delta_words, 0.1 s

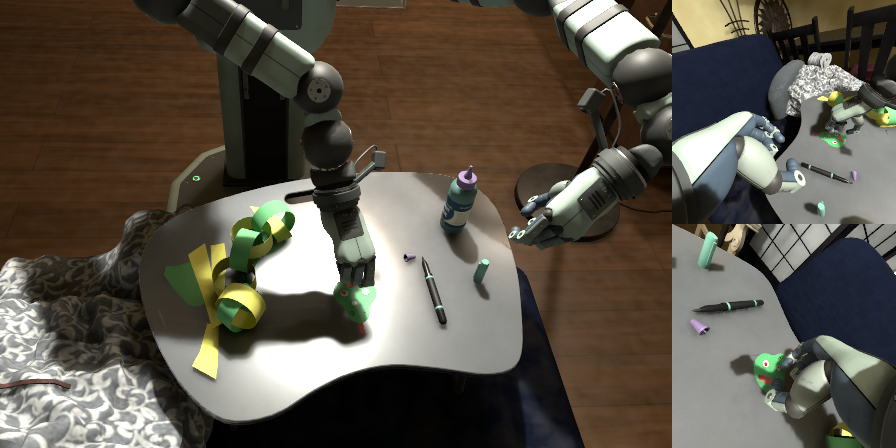R 74 691 504, 1 100 -1, 38 -1 -92, 9, tips 15 24 91, 15 55 92, 6 36 62, -9 34 55. L 265 538 481, -50 81 29, 52 1 86, 16, tips 13 -19 91, 14 -59 91, 5 -36 63, -9 -34 56. Camera 932, 5 75 65, 100 -7 0

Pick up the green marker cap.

R right 3 up 25 close 1t500500500i500499500m500500500r500500500 L right 0 open 1t500500501i500500500m500500500r500500500
